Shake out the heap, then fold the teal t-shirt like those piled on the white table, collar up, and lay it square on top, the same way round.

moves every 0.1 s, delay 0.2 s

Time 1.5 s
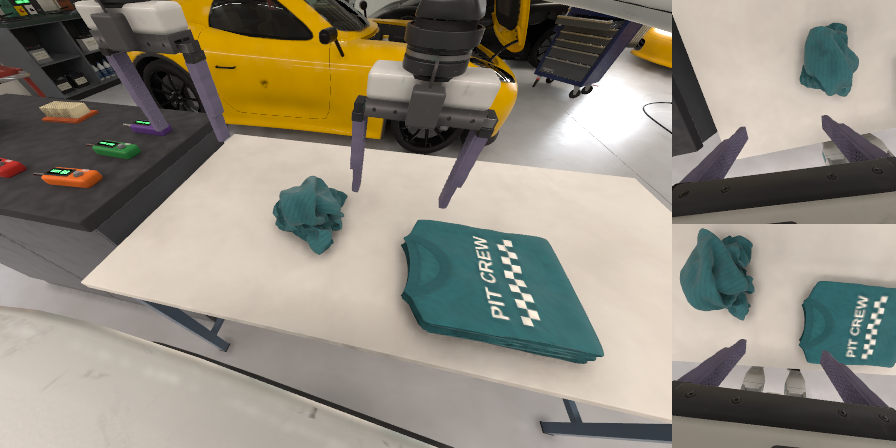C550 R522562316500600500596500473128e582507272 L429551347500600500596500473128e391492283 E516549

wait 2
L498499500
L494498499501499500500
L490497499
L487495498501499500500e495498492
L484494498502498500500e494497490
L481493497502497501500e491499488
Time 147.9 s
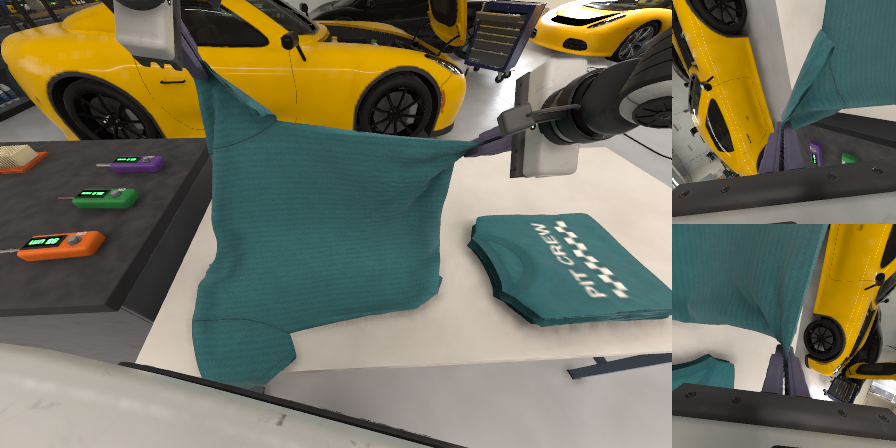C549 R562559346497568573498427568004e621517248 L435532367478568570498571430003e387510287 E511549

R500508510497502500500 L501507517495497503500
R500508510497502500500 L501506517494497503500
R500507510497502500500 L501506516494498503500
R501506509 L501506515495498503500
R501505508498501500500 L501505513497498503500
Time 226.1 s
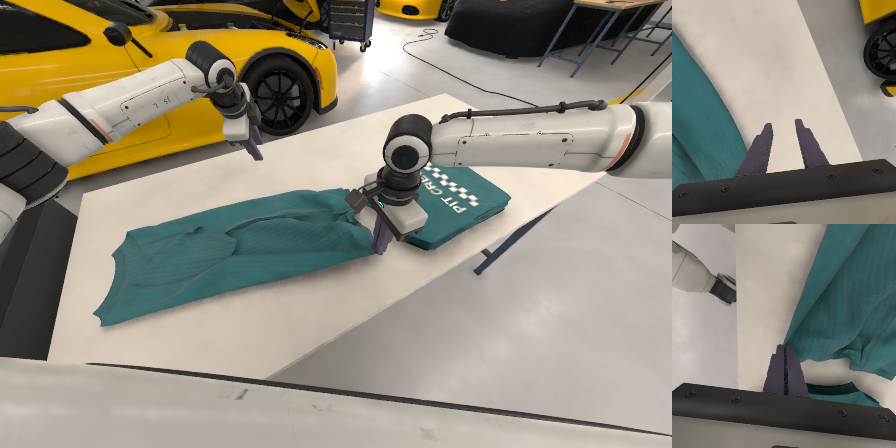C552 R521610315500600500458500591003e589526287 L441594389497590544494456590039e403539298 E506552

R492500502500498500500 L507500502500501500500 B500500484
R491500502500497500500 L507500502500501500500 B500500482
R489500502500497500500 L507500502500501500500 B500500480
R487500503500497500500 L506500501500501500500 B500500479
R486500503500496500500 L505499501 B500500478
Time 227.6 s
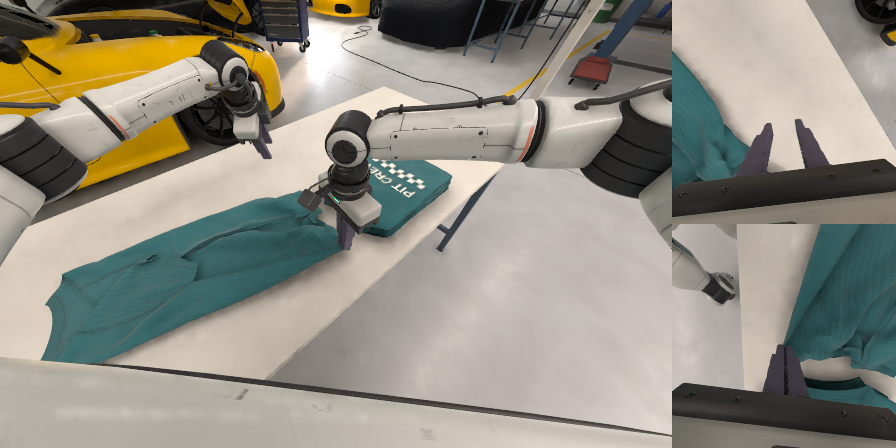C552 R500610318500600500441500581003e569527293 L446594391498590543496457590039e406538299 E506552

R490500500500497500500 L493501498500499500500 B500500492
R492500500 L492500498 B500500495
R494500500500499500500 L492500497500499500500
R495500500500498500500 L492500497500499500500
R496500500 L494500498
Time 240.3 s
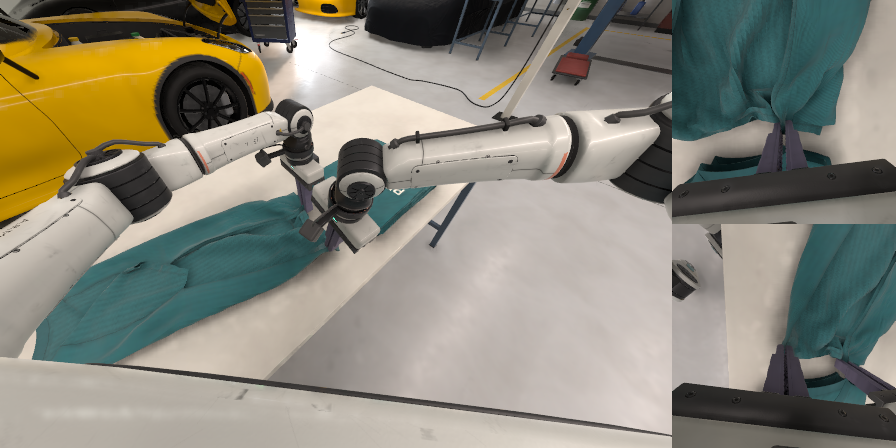C552 R494610318484597520438474574003e577528291 L475622358500600500436500577006e425551303 E506552

L496488502
L496488502
L495489502
L495490501
L497491501
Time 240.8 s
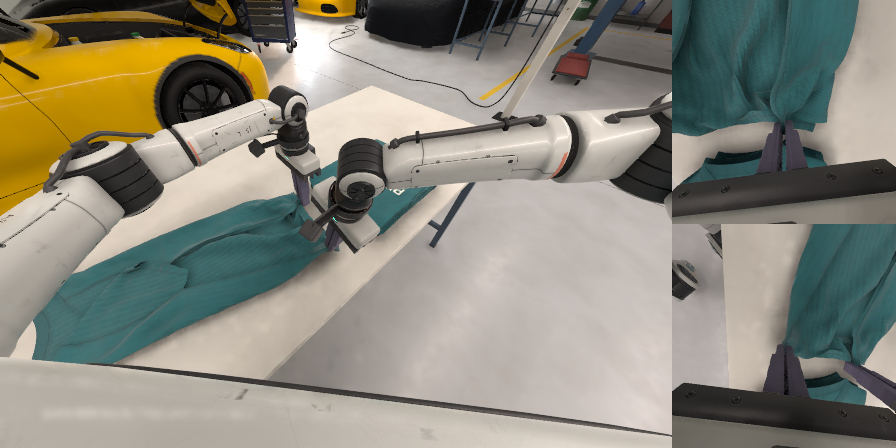C552 R494610318484597520438474574003e577528291 L473616359500600500436500577006e423548303 E506552

L498493501
L498495501
hold
hold
hold
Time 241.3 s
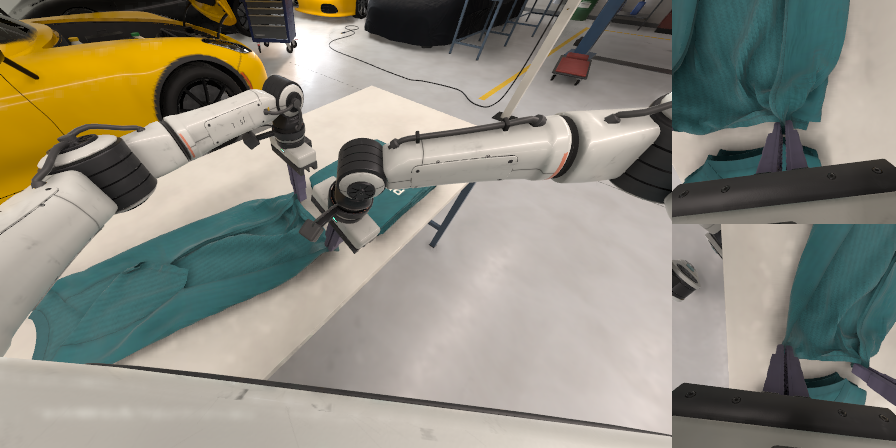C552 R494610318484597520438474574003e577528291 L471613360500600500436500577006e422546303 E506552

hold
hold
L501501499
hold
L500500499
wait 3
L499499501500499500500
L498499503500498500500
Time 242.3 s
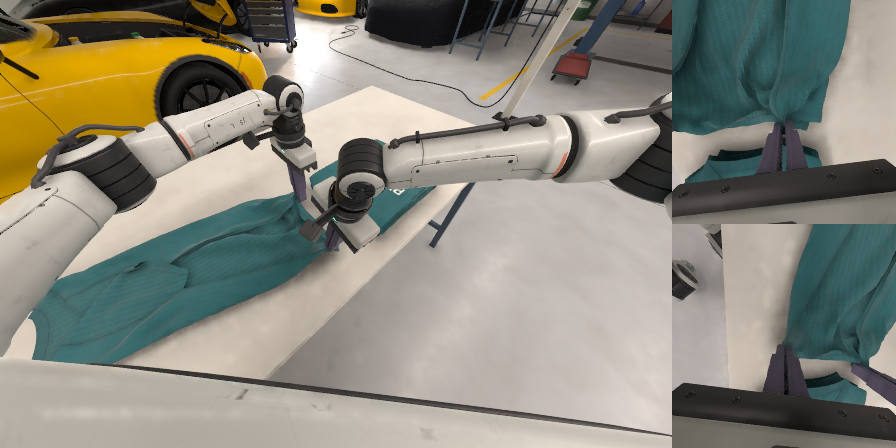C552 R494610318484597520438474574003e577528291 L472613359500600500436500577006e422546303 E506552

L498498504500497500500
L498497504500497500500
L498497504500497500500
L497497504500497500500
L497497504500496500500
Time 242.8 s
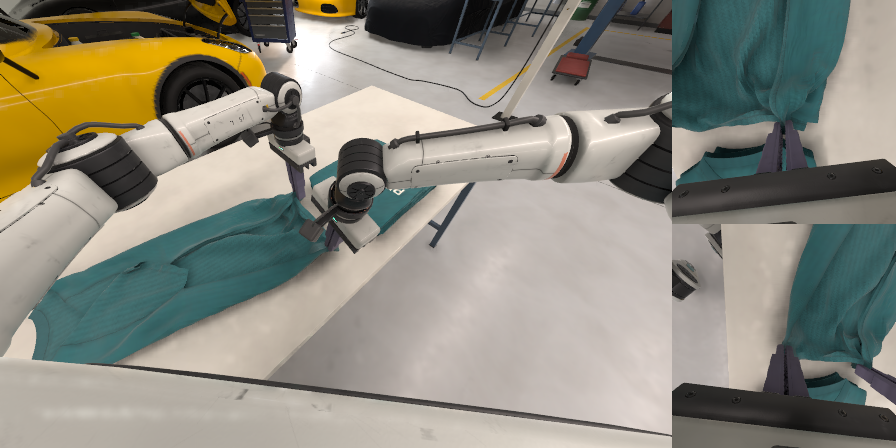C552 R494610318484597520438474574003e577528291 L470612361500600500433500574006e423546303 E506552

L497497505500496500500
L497497505500497500500
L497497504500497500500
L497498504501496500500
L498498505501496500500
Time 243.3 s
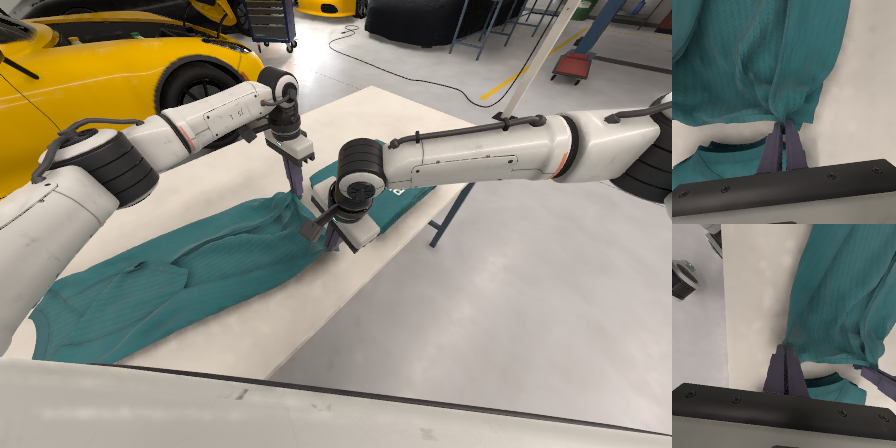C552 R494610318484597520438474574003e577528291 L469610363500600499428501569006e423545304 E506552

L497497505500497500500
L497497504500497500500
L497498504500496500500
L498498504500496500500
L498497504500497500500
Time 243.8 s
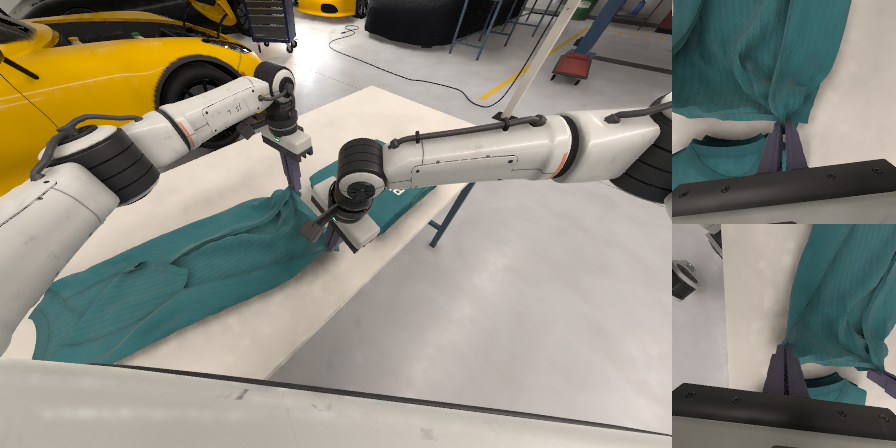C552 R494610318484597520438474574003e577528291 L467609366500600500423500564006e424544304 E506552

L497497504500497500500
L497497505500496500500
L497497505500496500500
L497497504500497500500
L497497504500497500500
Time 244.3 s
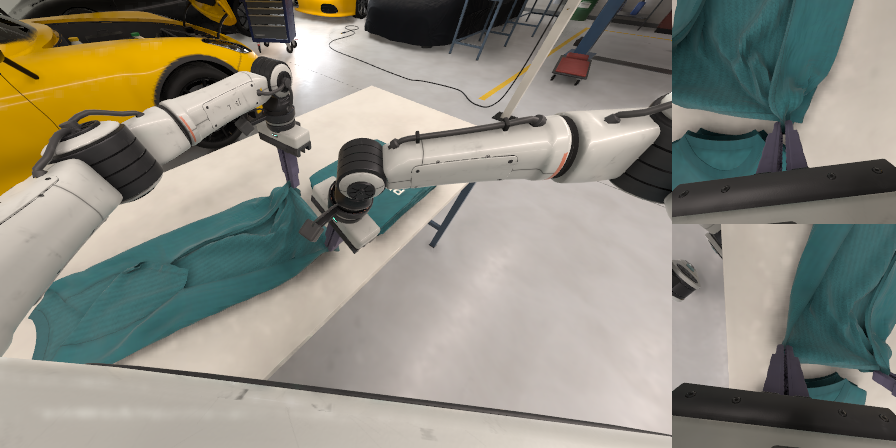C552 R494610318484597520438474574003e577528291 L466607368501600500419501559006e426542304 E506552

L498498504500497500500
L498498504500496500500
L497497505501496501500
L496497505501496501500
L497498504500497500500
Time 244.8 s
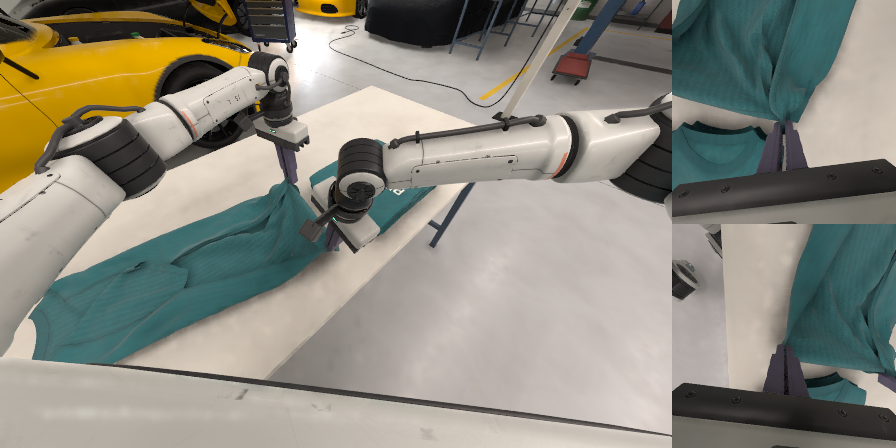C552 R494610318484597520438474574003e577528291 L464606370500600500415500553006e428541305 E506552

L498498503
hold
hold
hold
hold
hold
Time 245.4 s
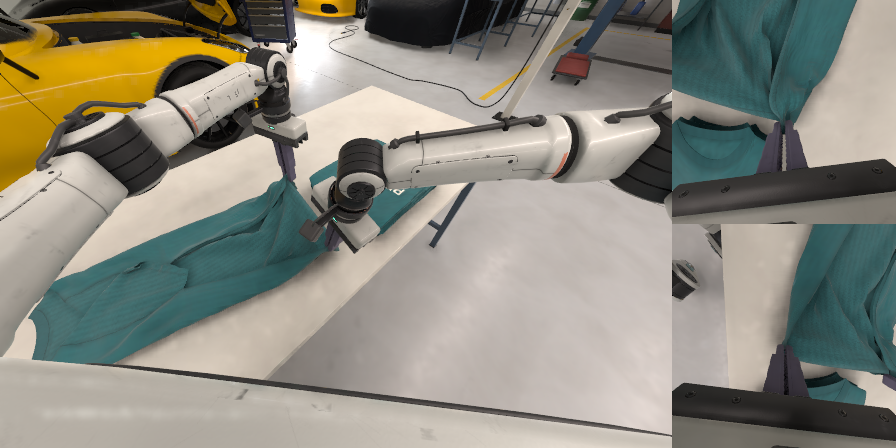C552 R494610318484597520438474574003e577528291 L464605372500600500414500551006e429541305 E506552

L499500501
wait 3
L500500502501499500500
L499499504502498500500
L498499505503498501500
L497500506504498501500
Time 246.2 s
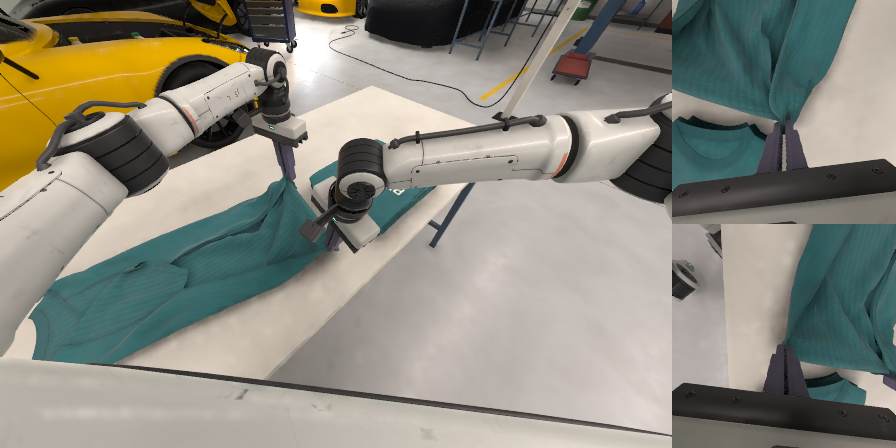C552 R494610318484597520438474574003e577528291 L463605372500600501414500550006e429540305 E506552

L497500506504497501500
L497500506504497501500
L498499507504498500500
L497499507504498500500
L497499506504497501500
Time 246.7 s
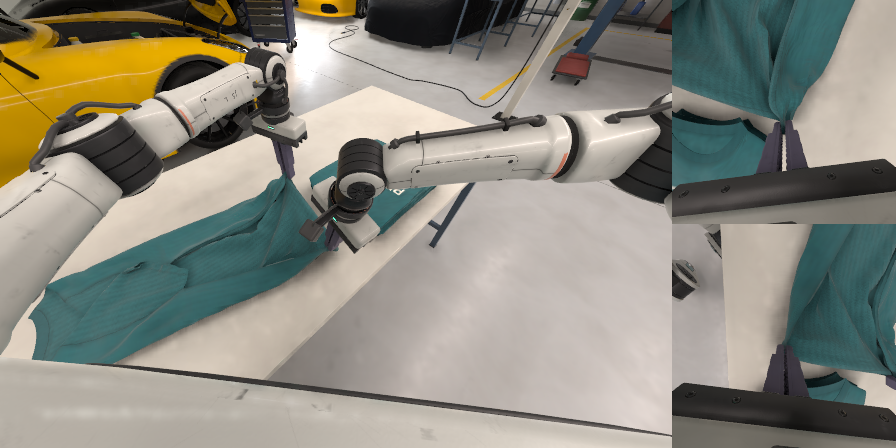C552 R494610318483596520438474574003e577528291 L462605375499600508411495546006e426541304 E506552

L497500506504498501500
L497500506503498501500
L499500503502499500500
hold
hold
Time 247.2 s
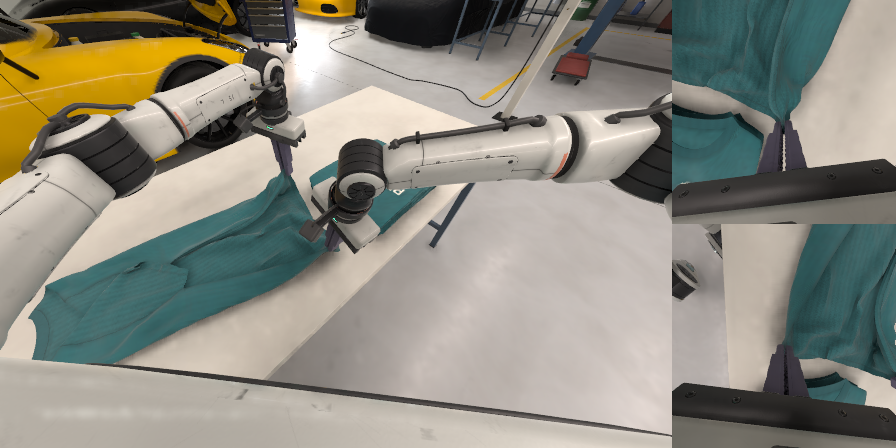C552 R494610318484597520438474574003e577528291 L461605378497599513410492542005e424541304 E506552

hold
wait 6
L498500502500501500500
R501499499 L496500504501503501500
R503499498500501500500 L494500506502504502500
R504498498 L492500508503506502500
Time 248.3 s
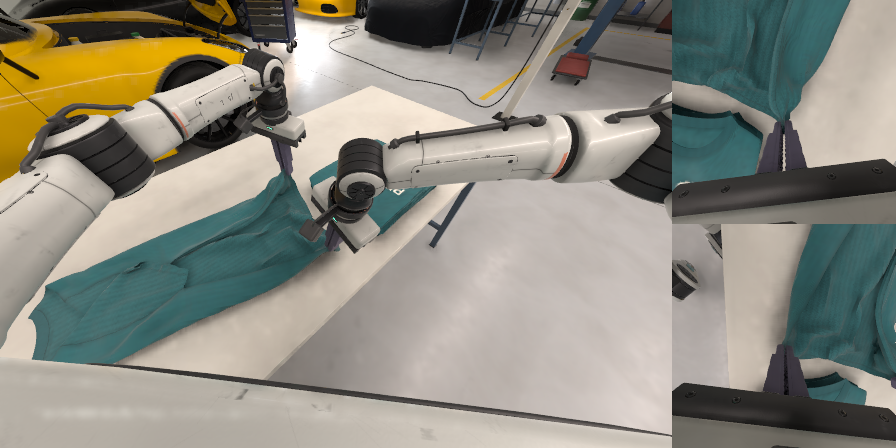C552 R494610318484597520438474574003e577528291 L460605379498599514410492543005e424541304 E506552

R504497498 L490500511504507502500
R504497498499501501500 L489500512504508502500
R504498497 L488500512504508502500
R504498497500501500500 L489500512504509502500
R504497497 L489500512504509503500
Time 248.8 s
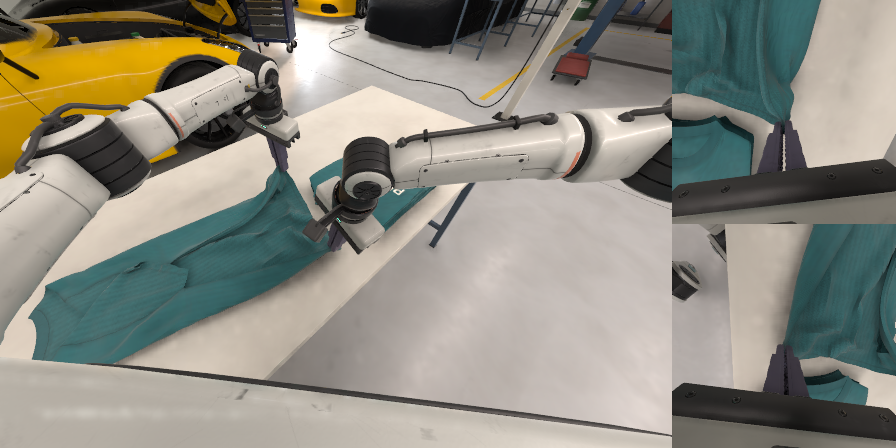C552 R496609317483597520440474576003e580527290 L455605384496598521417485553005e422541304 E506552

R505497497500501500500 L489500512504508503500
R505497498 L489499512505508502500
R504497498499501500500 L489499512505508502500
R504497497 L489500512504508502500
R505497497500501500500 L490501512504508502500
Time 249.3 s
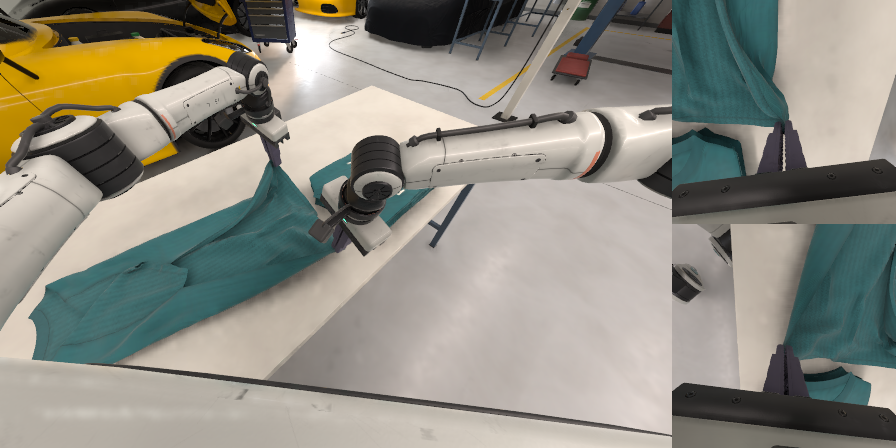C552 R498607315483597520441474577003e582526290 L449604390496596529427477564005e419541303 E506552

R505498498 L490500511504508502500
R503498498500501500500 L491500509503507502500
R503498498 L493500507503505502500
L496500505502503501500
hold
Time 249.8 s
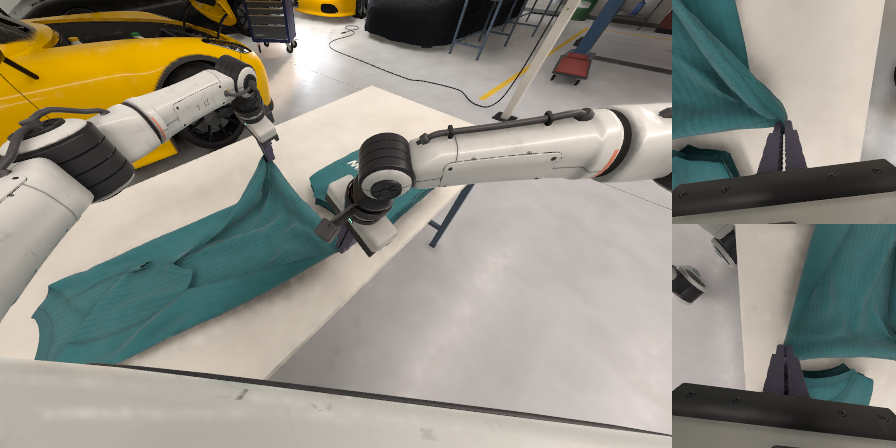C552 R500606314484597520443474578003e584525289 L444605396497593536438470572005e417541303 E506552

L500500501
hold
hold
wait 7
R500503501 L500503500500501500500
R499506502499500501500e500500500 L500506499
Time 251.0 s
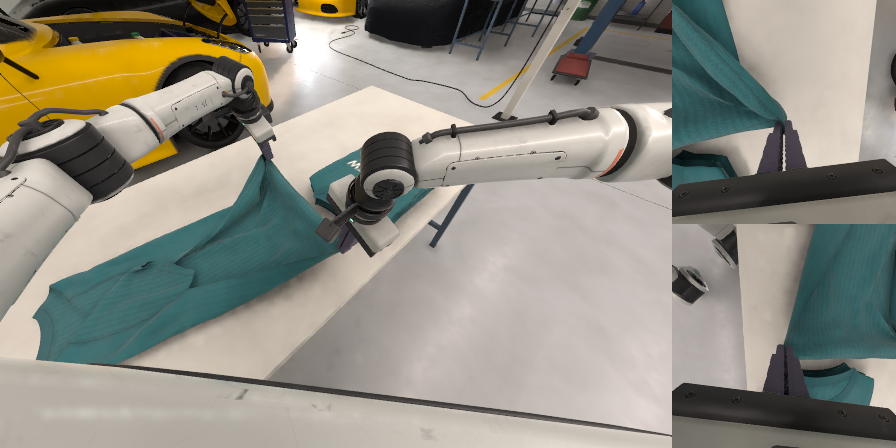C552 R501606314484597520443474578003e584525289 L443605397497593537439469573005e417541303 E506552

R498509503 L500511497499501498500
R497511505499501502500 L502513496499501497500
R496512507498501502500 L503513496499502497500
R495510509498501502500 L504511494498502497500
R494505509498500503500 L504507493498501497500
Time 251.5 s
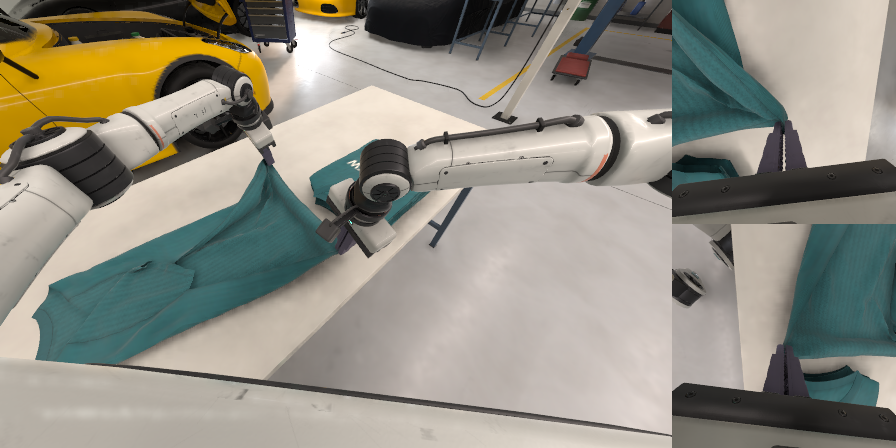C552 R500611316482597518444475579003e584528289 L444610396501593536440472575005e416544302 E506552

R493501509498500503500 L505502492498501498500
R493499510498500503500 L506500491497501498500
R492499511497499504500 L507499489497501498500
R492499512497499504500 L508499488498501498500
R491498513498500504500 L509499488498501498500
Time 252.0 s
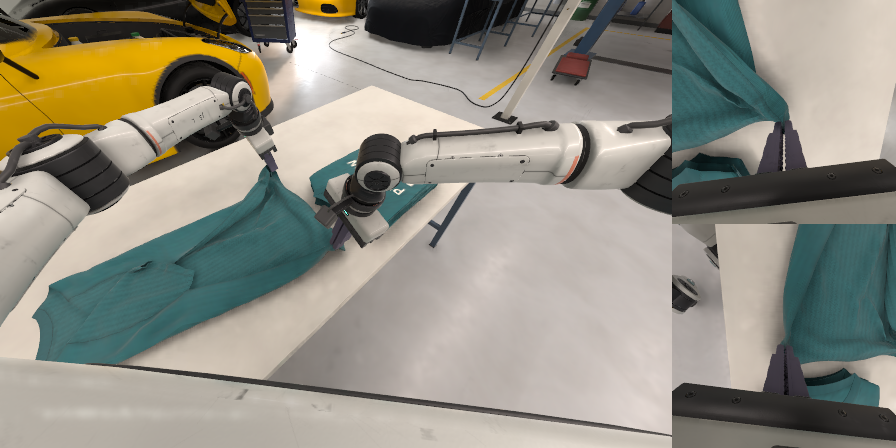C552 R496612321476596513445476580003e582532290 L447611391506595531441478577005e413545301 E506552

R491497512498500503500 L509498487497501498500
R492497511498499503500 L508497488497501498500
R493497509 L506497491498501498500
R496497506499500502500 L505498494
R498499503
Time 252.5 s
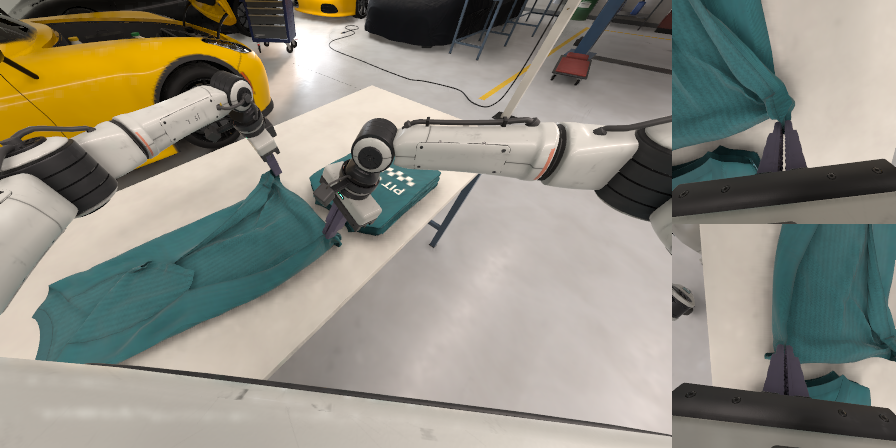C552 R491610327471595509445476580003e579534291 L451610385510596528441483579005e410545300 E506552

L501500499
hold
hold
hold
hold
hold
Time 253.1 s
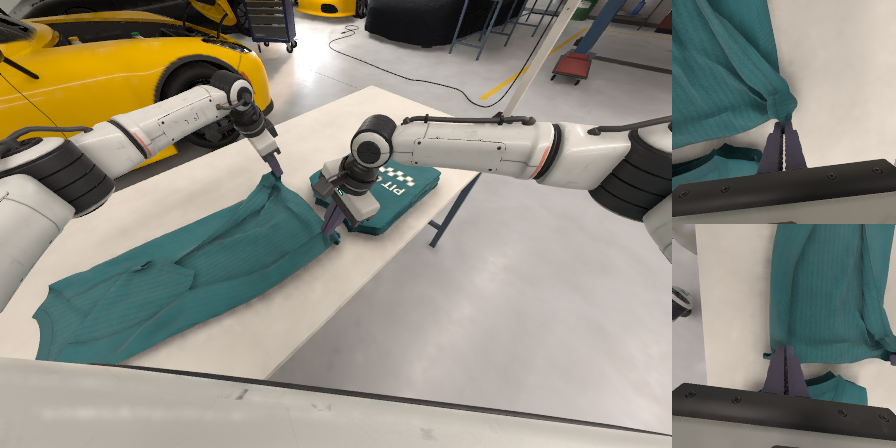C552 R491610328470595508446476580003e579535291 L452610384510596527441483579005e409545300 E506552

R499499502 L501500500
R497499504 L502500500500500499500
R495500506501500500500 L504500500500500498500
R494501509501500501500 L505501499
R494500511501500501500 L506501499499501498500
R493500511502500502500 L507501499499501498500
R493501510 L506502498499500498500
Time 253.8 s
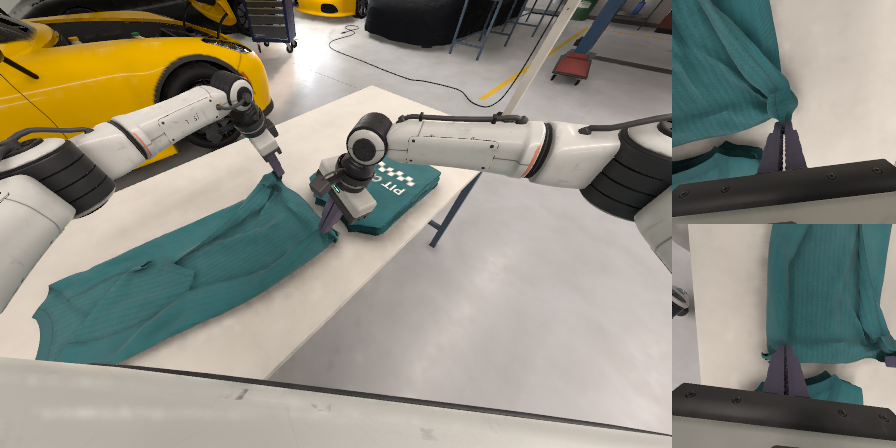C552 R489610332469595509446475580003e576536292 L454610384512595527441485579005e410546300 E506552

R494501511502501501500 L506502498500500498500
R493501511502501501500 L506502498500500497500
R493501509502500502500 L506502498499500497500
R494501509e494501501 L506502497499501498500
R495502509501500502500e495500501 L506502497499501498500
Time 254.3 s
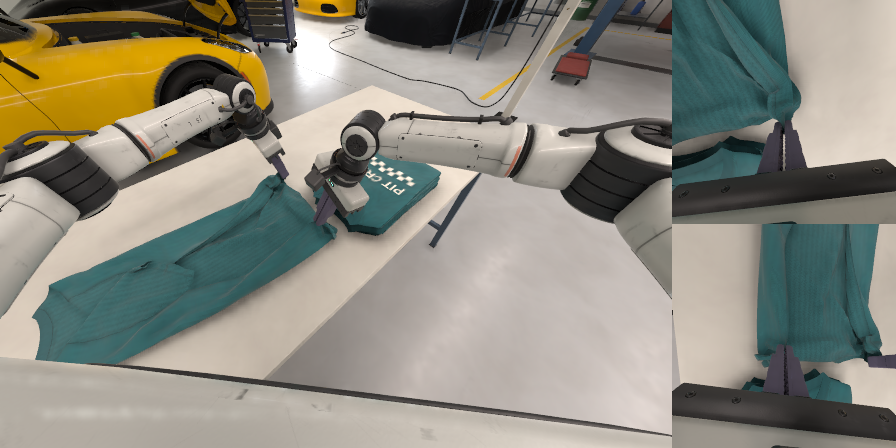C552 R485611337467593512447471580003e572537293 L457611383516595526441488580005e410547300 E506552

R494503509502501502500 L505504496499501498500
R494505509502501502500 L505506496498501498500
R495506508502501502500 L505506496498501498500
R495508508502501502500 L506507496498501498500
R495509508502501502500 L505509495498501498500
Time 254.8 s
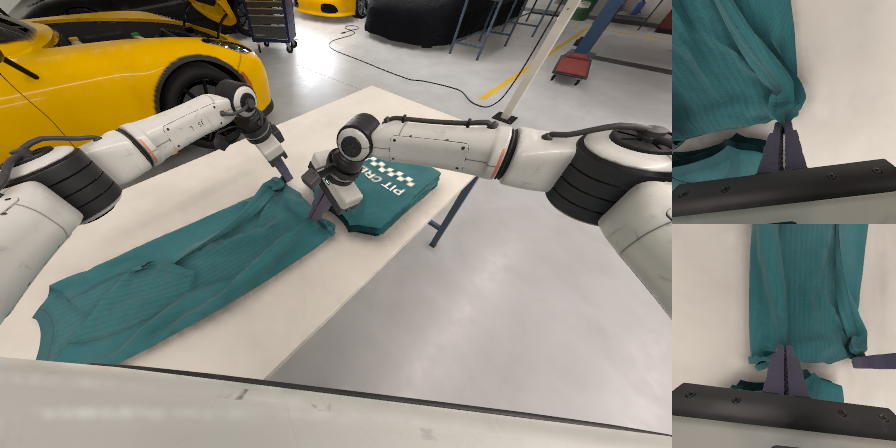C552 R482613342464592515449467579003e569539293 L460613381520595523442493581005e411549299 E506552

R495510507502501502500 L505510495497501498500
R496510506502500502500 L504509495498501498500
R496510505502500502500 L504508496498501498500
R497507504 L503507497
R499505503501501501500 L502505497499500499500
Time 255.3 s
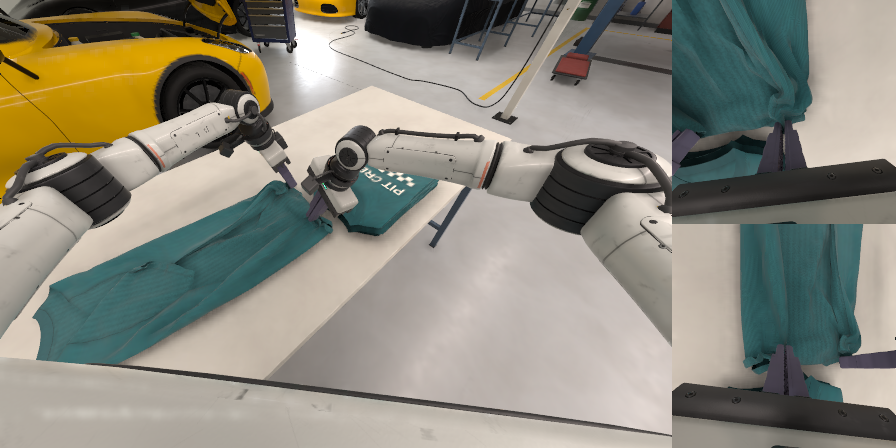C552 R479618346460590518451462578003e567544293 L463618378524595519443498582005e412551299 E506552

hold
R500501500
hold
hold
R498500502500500500511
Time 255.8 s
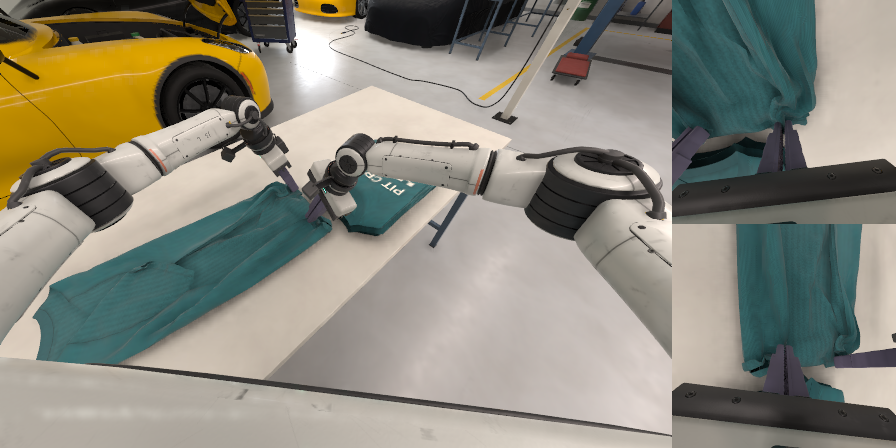C552 R478620347459589520452461578003e567545293 L464620378526595518444500583005e412552299 E506552

R497499504500500500522
R496497505
R495494506500500500523 L501499501
R495491505499501500500 L501497501
R497490504498504499503 L501496500
R499489501496509499500 L502496500500500500495
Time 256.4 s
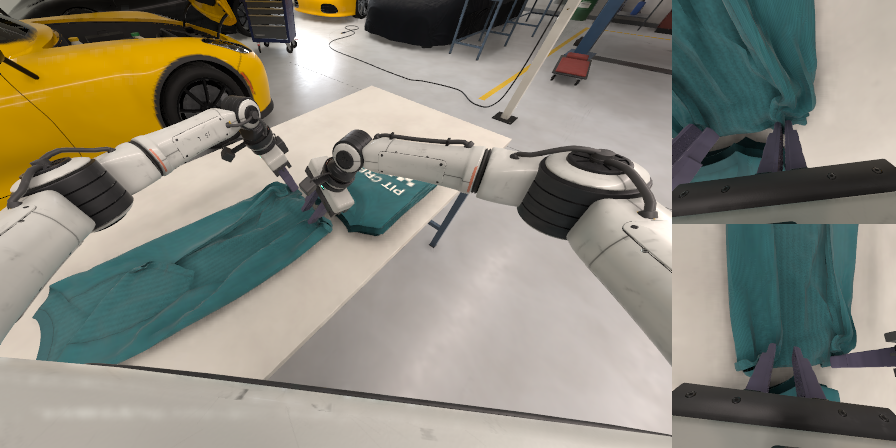C552 R476618349459589519452461579029e564544293 L464620378526595518443500582005e412552299 E506552

R501489500495513499503 L502495500
R503489499494515498500 L503495499
R503490497493516498503e492486502 L503495499
R502490496493516498500 L503495499
R503491496493515498503 L504495498
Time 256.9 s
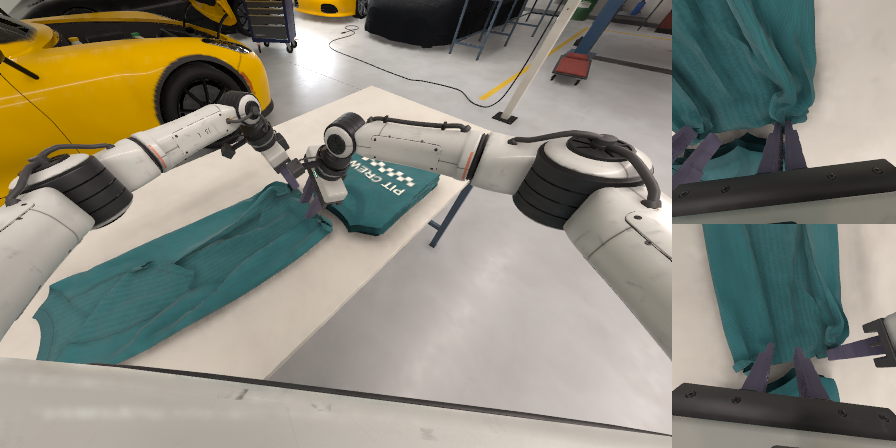C552 R477612349466592519469470590038e561539294 L465617377526595518443500582004e412551299 E506552

R503491496493515498500 L504496498
R503492495493515498503 L503497498
R503493495493515498500 L503497498
R504495496493515498503 L503498498
R504497496494516498500 L504499497500501499500
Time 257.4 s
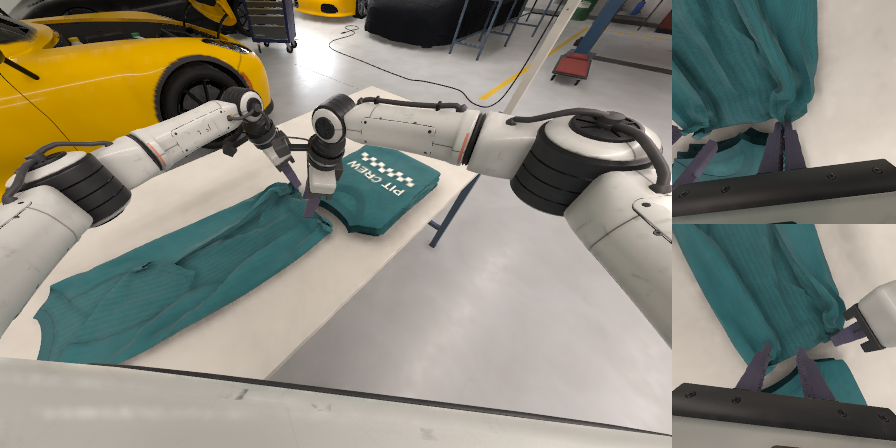C552 R478608347474595515496483598044e557534294 L467615377525595518443500582004e412550300 E506552

R503498496495516498500 L504500497501502499500
R504498497495516497500e493494499 L503501498501503500500
R505498497495516497505e493492499 L502501498501503500500
R504499497496516497500 L503501498501503499500
R504499496496516497500 L503502498502503499500
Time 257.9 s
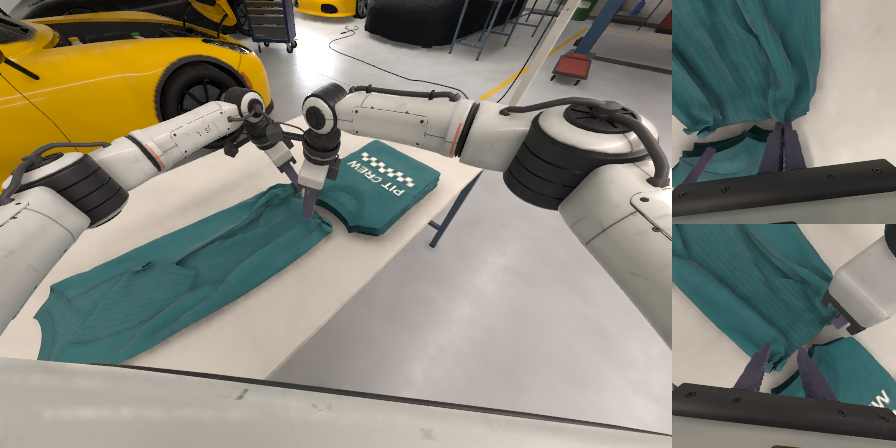C552 R480606345482598512525493596052e553532294 L469615375526595518446499584004e411551299 E506552

R505499496496515497500 L503503498502503499500
R506499496496515497505 L503503497502503500500
R505499497496516497500 L503504497501503500500
R505499497495516497500 L503505497501503500500
R506500496495516497500 L503505497501504499500
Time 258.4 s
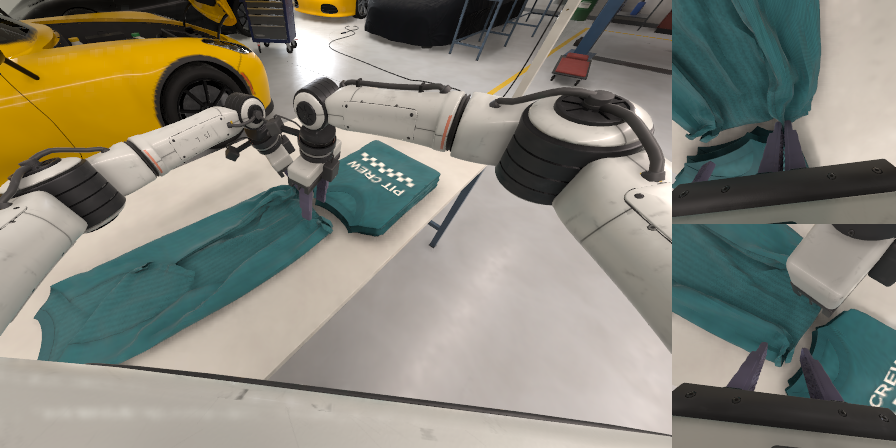C552 R483606343491599508553498585057e550531294 L470616374528594520451496587004e409552298 E506552

R505500495496516497504 L502505497502504499500
R505500496496515497500 L502505498502503499500
R505499497496513497500 L502506498501502500500
R504500497497509498500e495497499 L502505498501502500500
R502500498499506499500 L502503499
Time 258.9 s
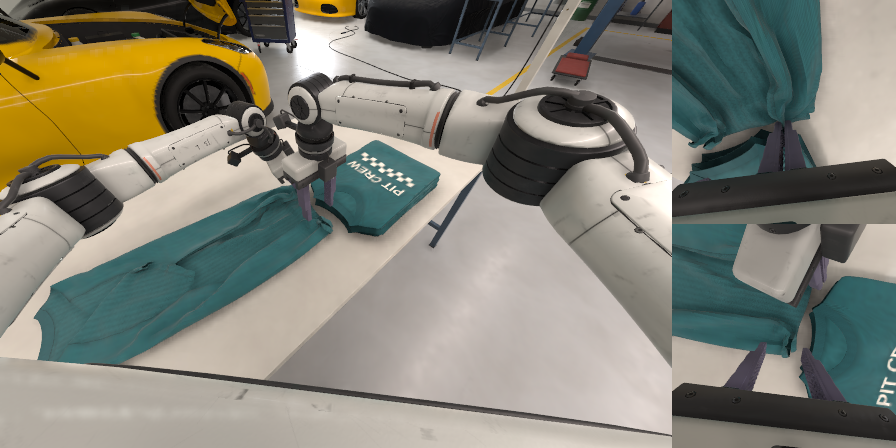C552 R486605341498600502575500566061e546531293 L471619373531593521456494590004e408554297 E506552

R501500499500503499500
L501500500
hold
hold
hold
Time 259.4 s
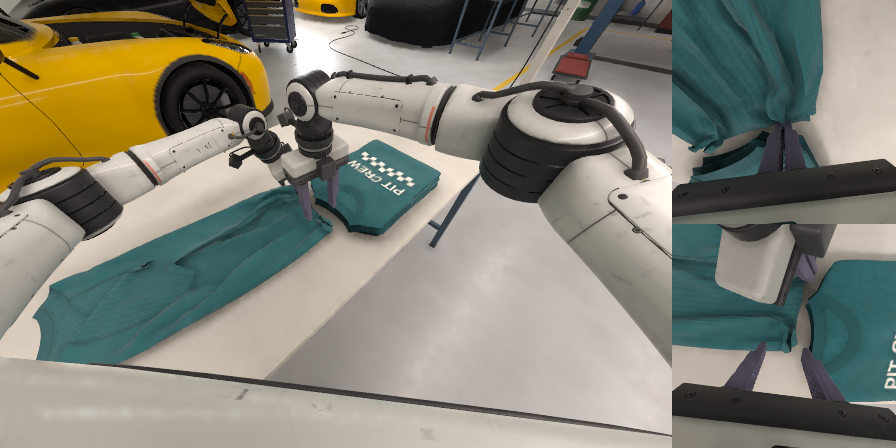C552 R487605340500600500580500560061e545529293 L472620372531593521457494590004e408554297 E506552

hold
L501499499500500500518
L501498497500500500526
L500493497
L499489498500499500530
L497488499499493501500
L494489500498487502515
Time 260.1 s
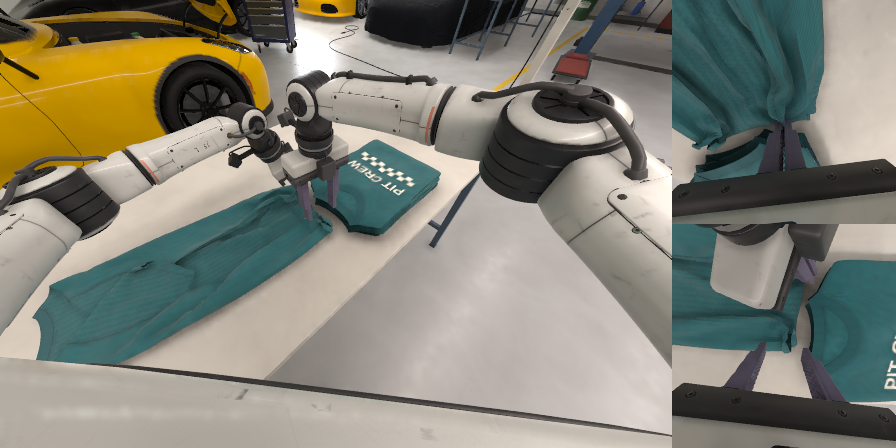C552 R487605340500600500580500560061e545529293 L472617371531593522457493590022e406553297 E506552

L493489502497484502500
L493490503497483502503
L493491504497482502500
L492491505497482503503
L492493505497483502500
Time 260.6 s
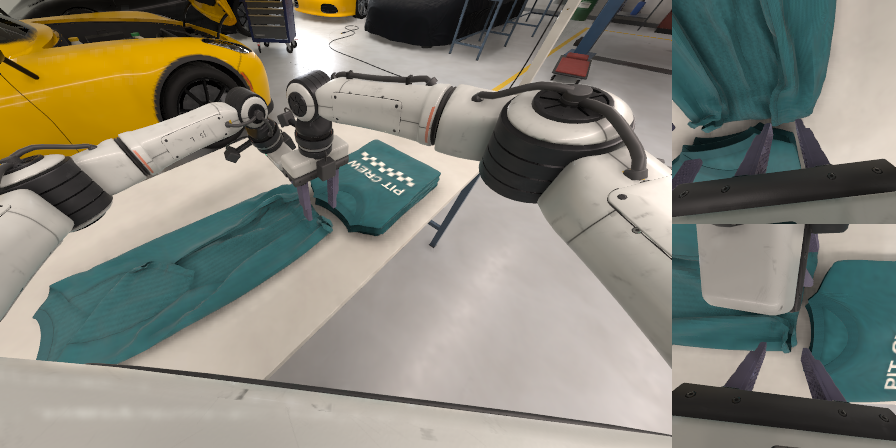C552 R487605340500600500580500560061e545529293 L469611372520595525432495574040e407549298 E506552

L493495505497483502503
L493497504497482502500
L494498503498482502500
L495499503498482501500
L496500503498483500504
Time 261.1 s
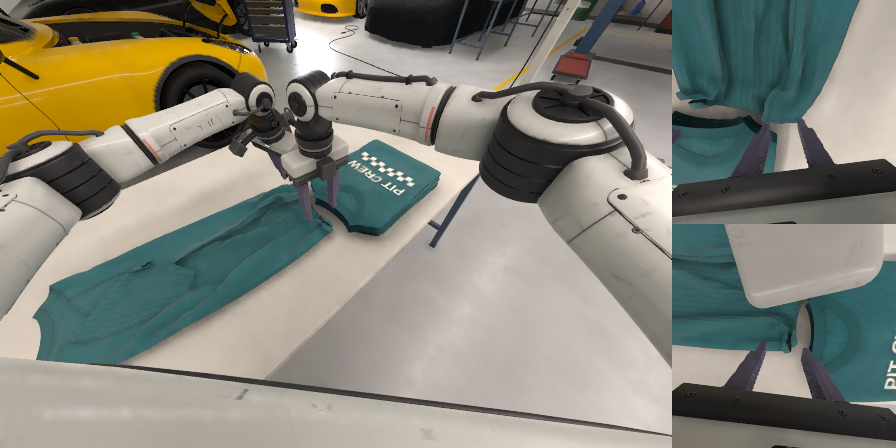C552 R487605340500600500580500560061e545529293 L465609375509597524412496547046e411546300 E506552

L496501503498483499500
L496501502498482499500
L495500502498482499500
L497499502499482499503
L497500502499482500500
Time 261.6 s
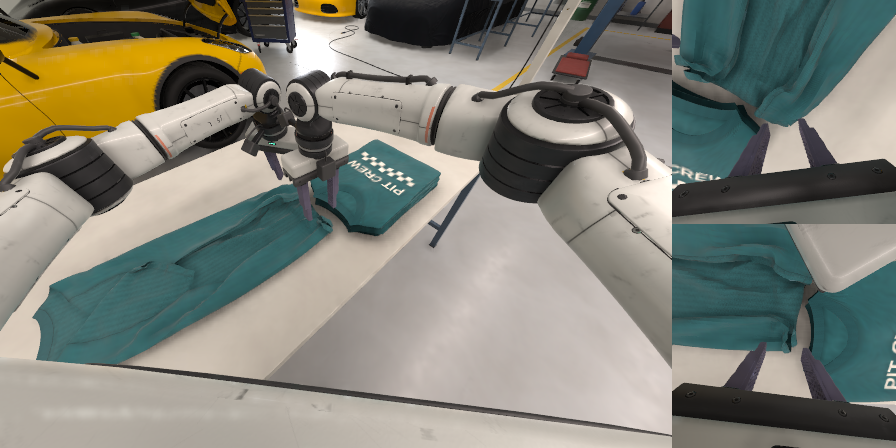C552 R487605340500600500580500560061e545529293 L462609376502597522401499516050e415546302 E506552

L496500502498483500500
L496500502498483499500
L497500502498482499504
L497500502498482500500
L498500501498482500500
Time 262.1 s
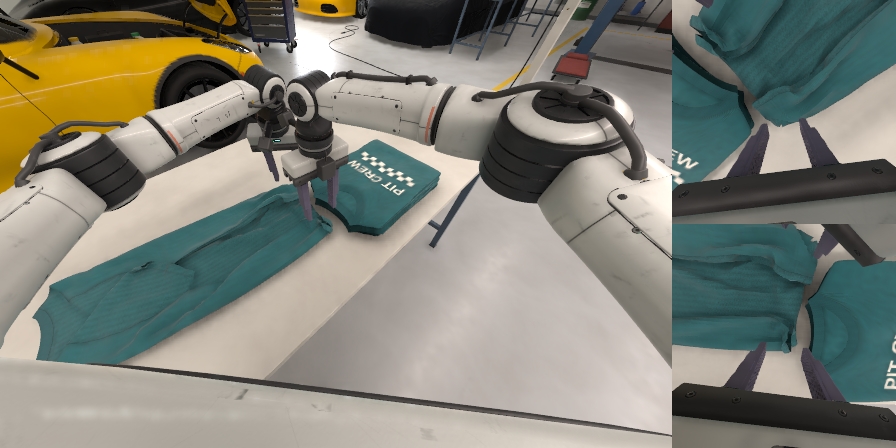C552 R487605340500600500580500560061e545529293 L460609377496598518402500482057e420545303 E506552

L497500501498482499500
L498500501499483499504
L498500501499484500500
L499500501498486500500
L499500500499489500500
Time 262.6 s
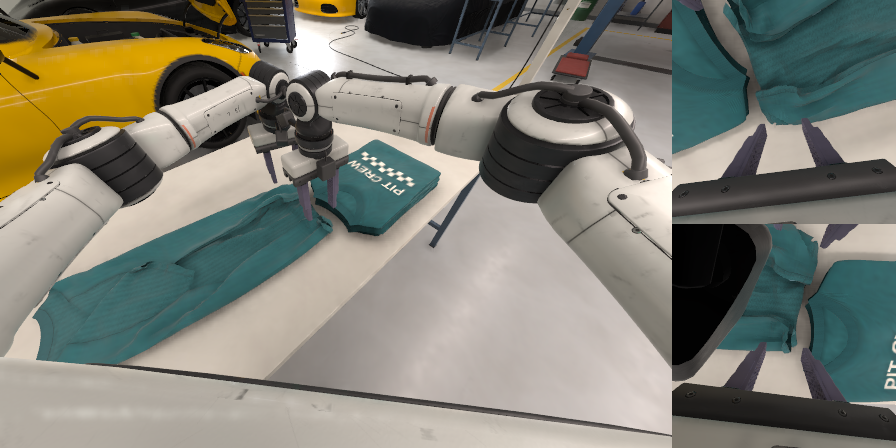C552 R487605340500600500580500560061e545529293 L459609378492599513413500451061e426544304 E506552

L500500500499493500500
L499500500500497500500
hold
L500500500500500500500
hold
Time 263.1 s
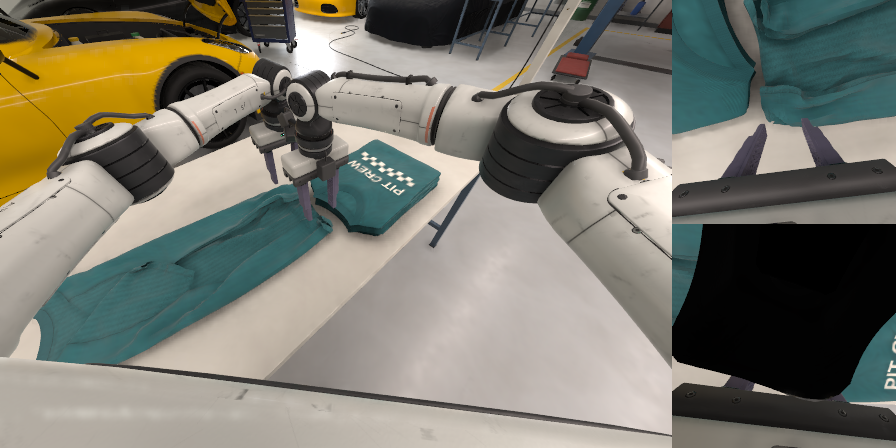C552 R487605340500600500580500560061e545529293 L459609378491599511419499441061e429544304 E506552

hold
R500502500 L500502500
R499505499500501500495 L500504500500500499494
R498509498 L499506500499500499500
R497512497500500500489 L499508500499501499489
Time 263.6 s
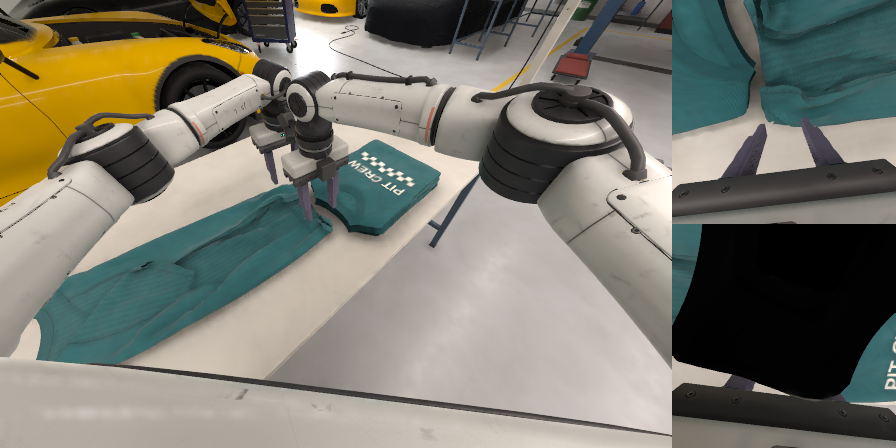C552 R487606340500600500581500559061e545530293 L459610378491599511419499441061e429544304 E506552

R497514497500501500500 L500510499499501499500
R498515498500501500494 L499511499499500499488
R498516499 L500512500499500499500
R499516499500501500500 L500512500499501500500
R499516499 L500513500
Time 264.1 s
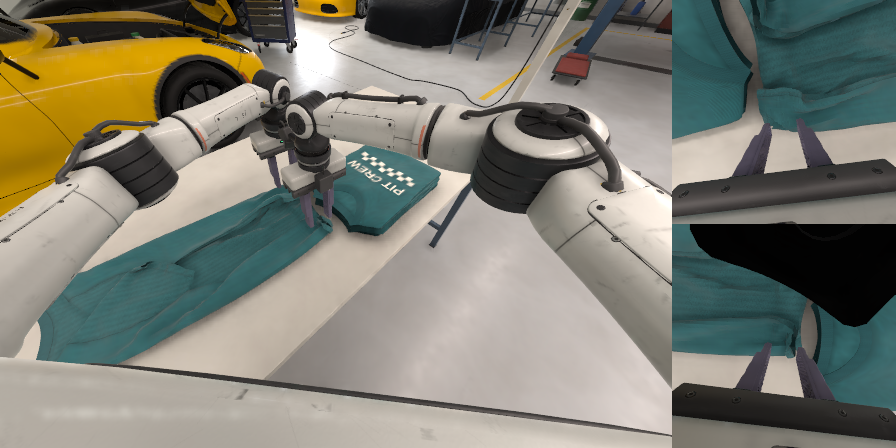C552 R485613339500600500581500558044e544534293 L459615378493599509419500441044e430546304 E506552

R499516499 L500513500
R499514500 L500512500
R500513500 L500510500
R500510500 L500509500
R500507500 L500506500
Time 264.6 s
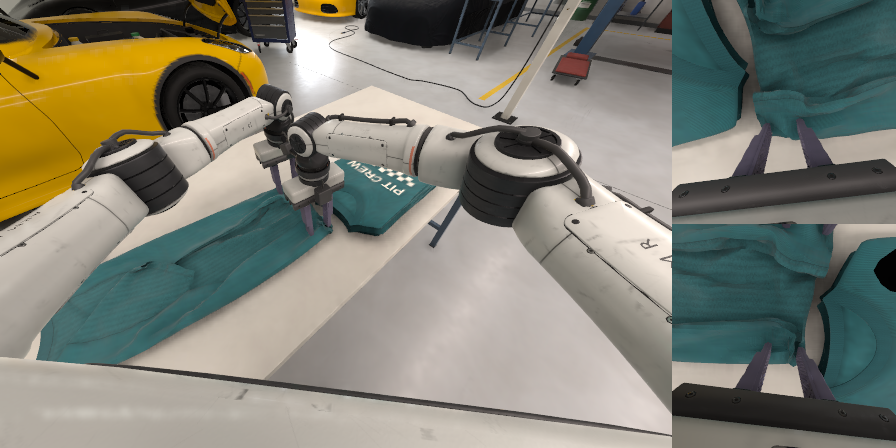C552 R485622338500600500582500558044e543539293 L459622378493599508419499442044e432549304 E506552

L500503500
hold
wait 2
R500501500 L500502500
R500502500
R500503500 L500502500
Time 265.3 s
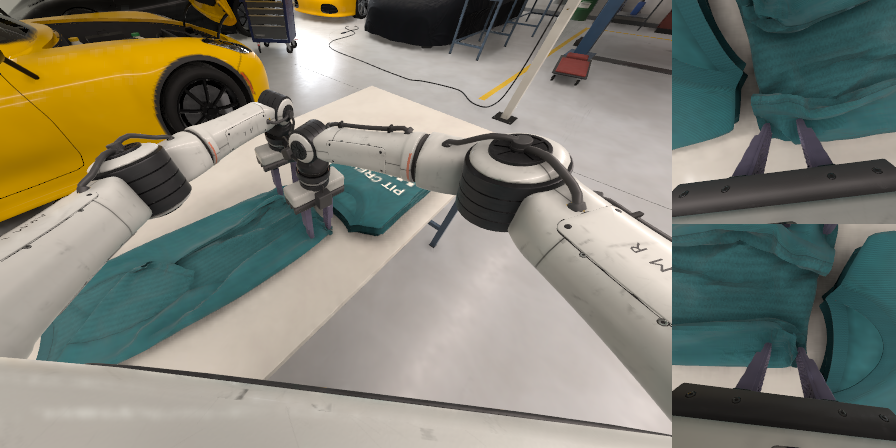C552 R485623338500600500582500558044e543540293 L459623378493599508419499442044e432550304 E506552

hold
R500502500 L500502500
R500503500 L500503500
hold
hold
hold
R500503500 L499503500
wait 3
R500503500499500501491 L499503500499500500490
